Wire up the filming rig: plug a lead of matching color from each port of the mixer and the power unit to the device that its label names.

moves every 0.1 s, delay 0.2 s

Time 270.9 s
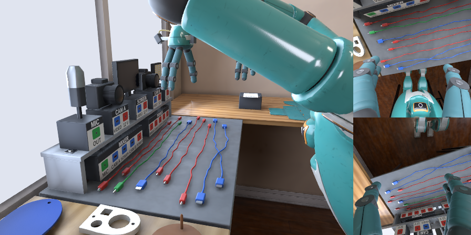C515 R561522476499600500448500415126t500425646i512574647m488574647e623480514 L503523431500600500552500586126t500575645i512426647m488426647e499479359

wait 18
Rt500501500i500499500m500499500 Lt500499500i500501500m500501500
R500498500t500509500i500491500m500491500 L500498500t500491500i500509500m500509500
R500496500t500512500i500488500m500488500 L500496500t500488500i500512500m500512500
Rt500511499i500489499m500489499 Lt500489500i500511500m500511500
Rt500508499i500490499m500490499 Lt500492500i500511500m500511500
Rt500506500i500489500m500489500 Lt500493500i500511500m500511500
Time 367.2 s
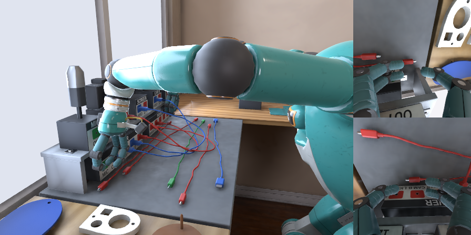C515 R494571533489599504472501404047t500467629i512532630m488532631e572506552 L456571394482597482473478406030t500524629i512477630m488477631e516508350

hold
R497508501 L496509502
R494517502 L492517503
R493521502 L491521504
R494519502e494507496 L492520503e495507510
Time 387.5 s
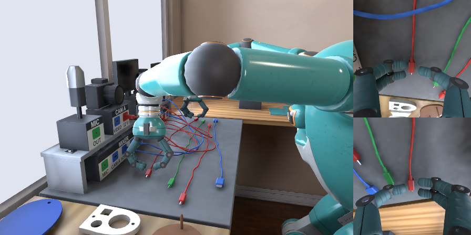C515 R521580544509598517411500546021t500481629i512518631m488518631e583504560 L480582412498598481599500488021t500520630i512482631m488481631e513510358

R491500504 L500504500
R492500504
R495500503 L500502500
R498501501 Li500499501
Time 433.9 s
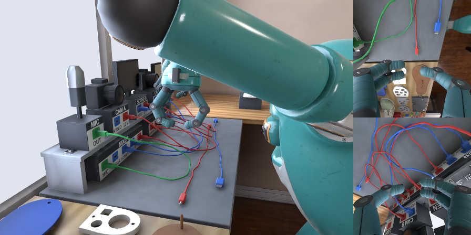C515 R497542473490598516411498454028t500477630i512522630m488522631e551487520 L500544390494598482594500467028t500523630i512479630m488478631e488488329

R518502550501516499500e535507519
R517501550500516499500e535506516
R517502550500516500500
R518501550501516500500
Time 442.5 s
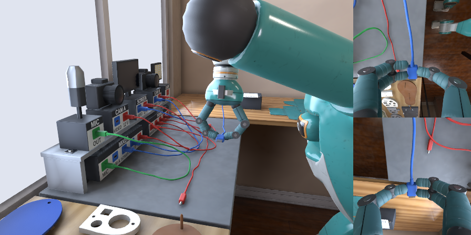C515 R551554530501598519400500508014t500483629i512515631m488514630e620498544 L526554400493598483592500461014t500517629i512485631m488486631e512492338

R486497477500483500500 L489495504500518500500
R487496477500483500500 L490495504500518500500
R488497476499484500500 L490495504500518500500
R487497476499484500500 L489496504500518500500
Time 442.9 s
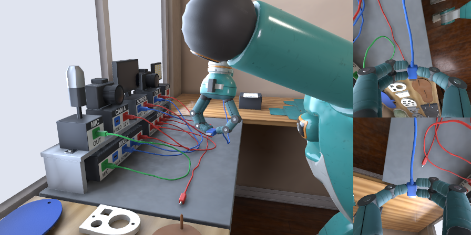C515 R545552520497598519401500484014t500483629i512515631m488514630e614496543 L521551401489598486578500438014t500517629i512485631m488486631e512492337

R486497477499483500500 L489495504500518500500
R487497477500483500500 L489495504500519500500
R487497477500484500500 L489495503500519500500
R487497477499484500500t500520486i500481487 L489495503500518501500t500479486i500519488
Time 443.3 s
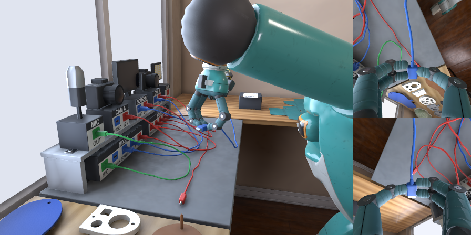C515 R540551510493598517409500459014t500483629i512515631m488514630e606495542 L516549403486598489559499419014t500517629i512485631m488486631e511493337

R487497477499483500500 L489495504501518501500
R487496477500483501500 L490495504501518500500e501500496
R487496477500484500500 L490495504500518500500e501499497
R486497477500484500500 L489495504500518500500e501499498
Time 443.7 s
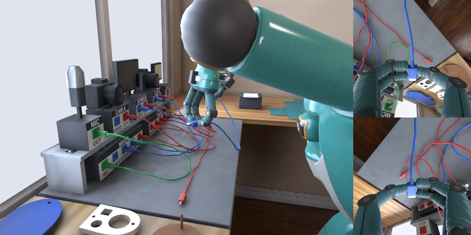C515 R534549500489598515421500438014t500483629i512515631m488514630e598494540 L511547405483598494534500406014t500517629i512485631m488486631e511495335

R487498477499483500500 L489496504500519500500
R487496477499483501500 L489495504500519500500
R487497477500484500500 L489495503500518500500
R487497477500484500500e481495488 L489495503500518500500
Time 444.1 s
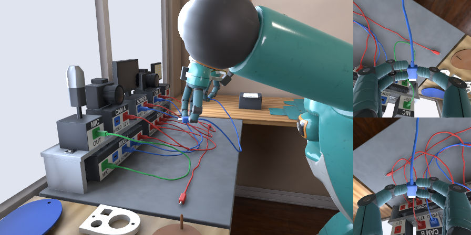C515 R528548490485598511439500421014t500483629i512515631m488514630e590493536 L507545407482598499507500400014t500517629i512485631m488486631e512495334

R487497477500484500500 L489495503500518500500
R488496479500485500500 L490495504501516500500
R490497482499487500500 L492496503501514500500
R493498488499491500500 L494498502500511500500
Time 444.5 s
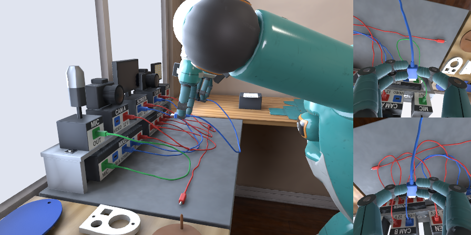C515 R522546480483598508460501408014t500483629i512515631m488514630e582491532 L502543409483599504481500402014t500517629i512485631m488486631e511496333

R495499492500494501500 L496499501500507500500
L499499501
R499500499500499500500
Li500519487
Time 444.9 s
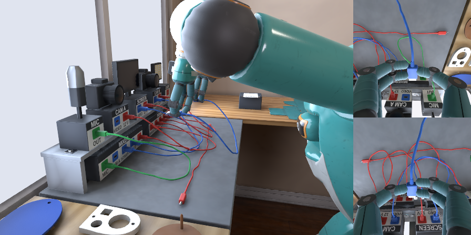C515 R519546475481598506472500404014t500483629i512515631m488514630e577492529 L500542410484599507467501406014t500517629i512485631m488486631e511497333

hold
B501500500
B510500501
B523499502
B531498502
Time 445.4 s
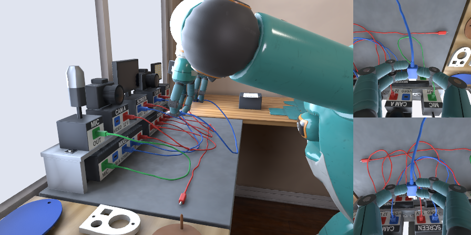C515 R519546475482598505472500404014t500483629i512515631m488514630e577492529 L500542410484599507467501406014t500517629i512485631m488486631e511497333

B529499502
B516500501
hold
hold
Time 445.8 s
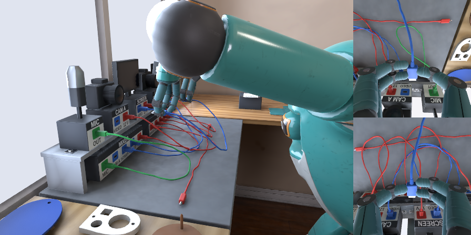C515 R507546478482598505472500404014t500483629i512515631m488514630e566492532 L489542413484599506468501405014t500517629i512485631m488486631e501497336

hold
Rt500520487i500480486m500482490
hold
hold
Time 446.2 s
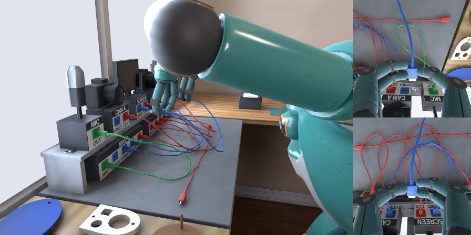C515 R508545478481598505473500404014t500483629i512515630m488514630e565492532 L489541412484598507468501405014t500517629i512485631m488486631e500497336

hold
hold
hold
R498500502 L490504504
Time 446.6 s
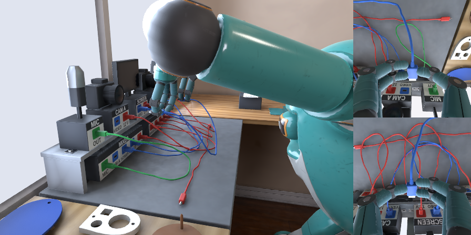C515 R507546478482598505473500404014t500483629i512514630m488514630e565492532 L489542413484599506468501405014t500517629i512485631m488486631e500497336

R497500503 L480509507
R497500503 L476522508499501500500i500520486m500518490
R498500502500501500500 L478534508
L482541506
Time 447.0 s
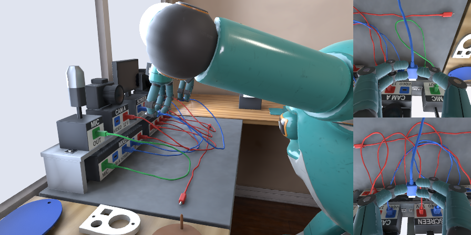C515 R506546478482598505473500404014t500483629i512514630m488514630e565492532 L485543414484599506468501405014t500517629i512485631m488486631e499498337

L485541504
L486539503e497516501
L487537504
R500500500 L486531504500500501500
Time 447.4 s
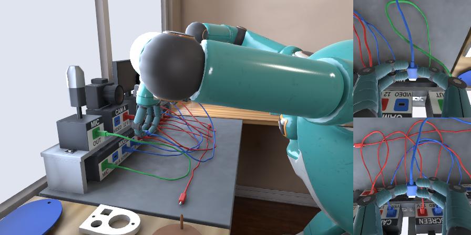C515 R506546479482598506472500404014t500483629i512514630m488514630e565492532 L476559417484599506467500406014t500517629i512485631m488486631e497507340

L486526504t500478484i500520488m500520488
L487519503
L490514502
L495507501
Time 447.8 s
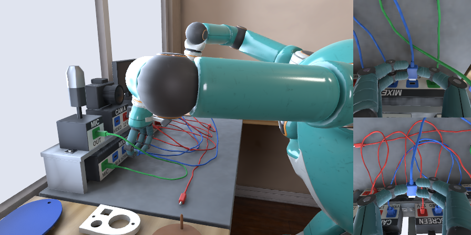C515 R506546479482598506472500404014t500483629i512514630m488514630e565492532 L470573419484599506467500406014t500517629i512485631m488486631e496513343

L499502501
hold
hold
hold
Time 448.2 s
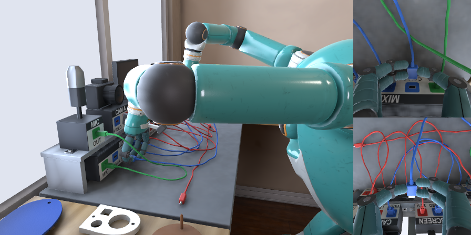C515 R506545479482598506472500404014t500483629i512514630m488514630e565492532 L467577420484598506467500406014t500517629i512485631m488486631e495516344

L494500502
L488500504501500501500
L486500504
L488500503
L491500503
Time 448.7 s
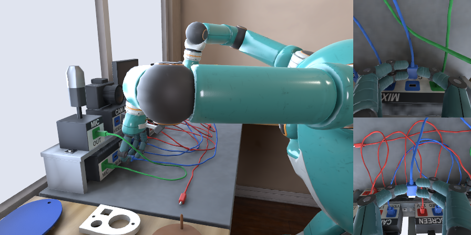C515 R506545479482598506472500404014t500483629i512514630m488514630e565492532 L465577420483598506467500406014t500517629i512485631m488486631e495516345

L493500502
L493500502
L493500502
L492501502
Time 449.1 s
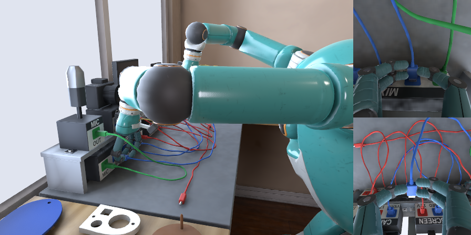C515 R506545479482598506472500404014t500483629i512514630m488514630e565492532 L461577422483598507467501406014t500517629i512485631m488486631e495517348

L491501502
L490501503
L489501503
hold
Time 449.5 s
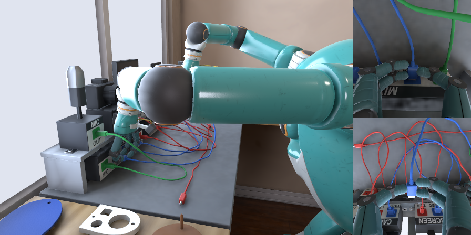C515 R506545479481598506472500404014t500483629i512514630m488514630e565492532 L460577422483598507467501406014t500517629i512486631m488486631e495517349

hold
L495501501
L497500500
hold
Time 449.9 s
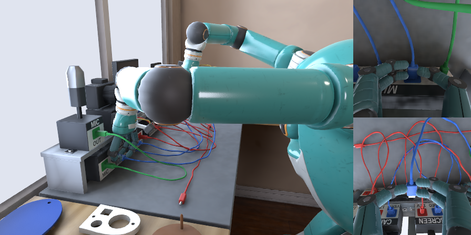C515 R506545479481598506472500404014t500483629i512514630m488514630e565492532 L459577422483598507467501406014t500517629i512486631m488486631e494517349

hold
L497501501
hold
Lt500482489i500515492m500515492
L499500500t500494497i500506498m500506498
L500500500t500501500i500499500m500499500
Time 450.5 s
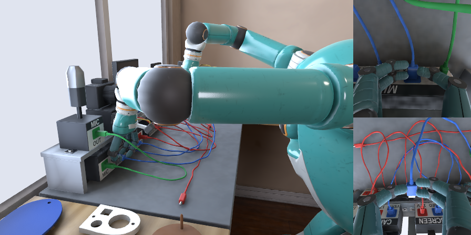C515 R506545479482598506472500404014t500483629i512514630m488514630e565492532 L459577422483598507467501406014t500517629i512486631m488486631e494517349

Ri500480485 L500500500t500502500i500498500m500498500
Lt500503500i500496500m500497500
Lt500504500i500496500m500497500
Lm500497500
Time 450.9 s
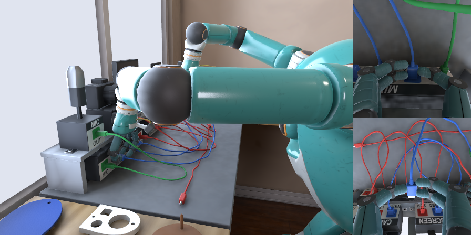C515 R506545479482598506472500404014t500483629i512514630m488514630e565492533 L459577422483598507467501406017t500519630i512485631m488485631e494517349

Lt500501500
L501499500t500499500
L503494499m500499499
L506487498
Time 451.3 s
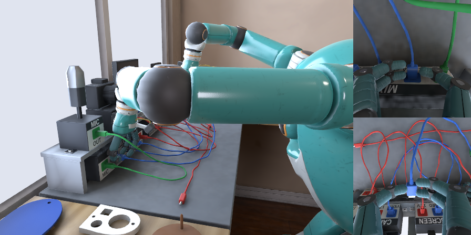C515 R506545479482598506472500404014t500483629i512514630m488514630e565492532 L459577422483598507467501406024t500522629i512481631m488481631e495517349

L511482497e502487492
R499500498 L517480495
R497499490 L525478493
R493498480 L529474492
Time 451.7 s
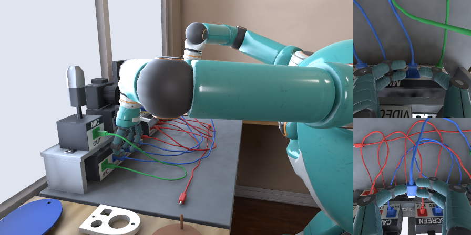C515 R506546479482598506472500404014t500483629i512514630m488514630e565492532 L463571421483598507467501406023t500521629i512481631m488481630e495514347

R489498467500499500500 L527467492
R485497458499499500500 L521459493
R484497454499499500500e470494466 L516455490500499500500e506476490
R484497453e472493463 L514457484e508476486
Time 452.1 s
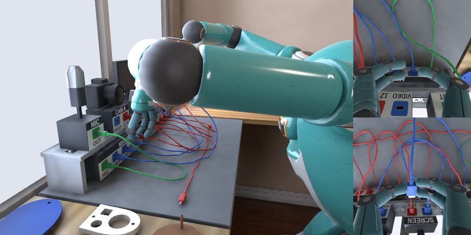C515 R502545468482598505473500404014t500483629i512514630m488514630e558491527 L474559418482598507467501406023t500521629i512481631m488480630e497508341

R484497452500499501500e473495461 L514470470500498500500e512484473
R484497452499499501500e475498460 L513485457e516493461
R483497452e478499459 L512496451499498499500e519498455
R483497453499499500500e480499457 L512501451e523500455
